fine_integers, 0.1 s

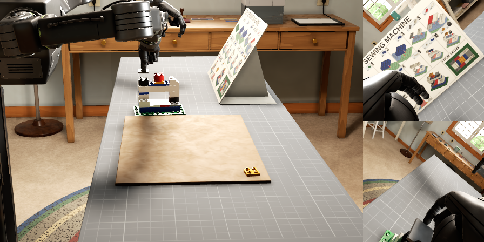R 381 78 132, -8 3 -100, -1 100 3, 17, tips 14 18 91, 15 58 92, 5 38 53, -8 35 47, -19 35 43. L 483 340 202, 0 -1 -100, -100 1 0, 44, tips 13 -11 104, 20 -67 105, 5 -67 105, -9 -34 55, -18 -32 50. Base. Camera 392 -1668 565, 6 94 -32, 100 -6 0
38062,7801,13229,209,-30574,-457,1667,1386,1846,9113,1452,5775,9188,517,3771,5298,-818,3502,4706,-1857,3526,4295,48306,34012,20227,22120,-22251,53,4366,1320,-1095,10420,2016,-6710,10547,537,-6733,10515,-864,-3413,5533,-1790,-3243,4962,0,0,0

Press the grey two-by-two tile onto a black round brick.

38037,7712,12870,477,-30643,-402,148,1486,2446,8813,1552,4875,8888,517,3773,5289,-822,3513,4683,-1834,3532,4304,48307,33991,20236,22118,-22253,45,4379,1306,-1106,10421,2012,-6745,10547,535,-6738,10511,-873,-3422,5491,-1756,-3251,4905,2,1,-1
